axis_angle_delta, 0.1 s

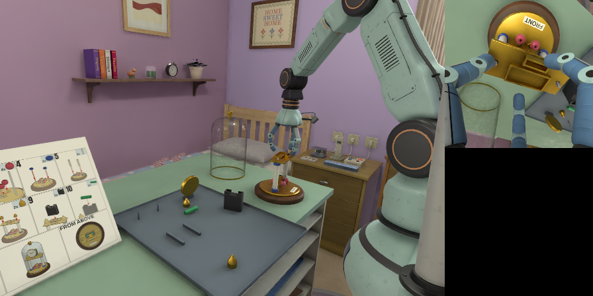R 430 -192 1027, 0 2 -100, -9 100 2, 70, tips 0 -43 147, 37 22 146, -37 21 147. Base. Camera -68 681 1298, 66 -70 -27, -72 -69 3

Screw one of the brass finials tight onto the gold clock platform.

position: -0.3 0.8 1.9; gripper: 5.3; thumb: 0.0 1.2 0.0; index: -1.0 -0.6 0.0; middle: 1.1 -0.6 0.0
base: 0.0 0.0 0.0
